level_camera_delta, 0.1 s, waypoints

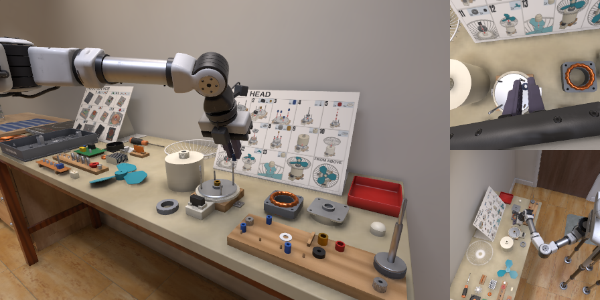R 18 205 584, 20 86 46, 92 0 -39, 11. Base. Camera 1140, -1 32 95, 100 3 0

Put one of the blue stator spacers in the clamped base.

R497502519500499500490 B500500500
